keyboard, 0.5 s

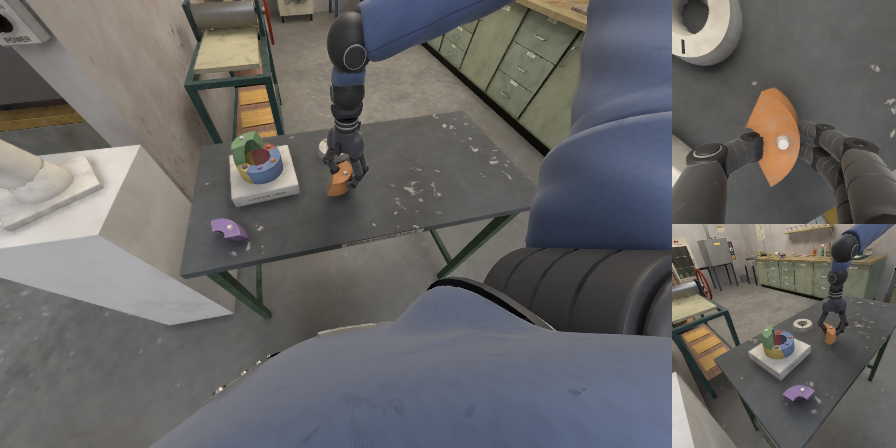R 25 520 525, 0 100 0, 86 0 -51, 27, tips 0 -24 175, 15 26 178, -15 26 178. Base. Camera 577, 0 83 55, 100 0 0

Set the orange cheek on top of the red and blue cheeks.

> a93 r74 w26 k1 q20 l2 x15 index 0 -1 -1
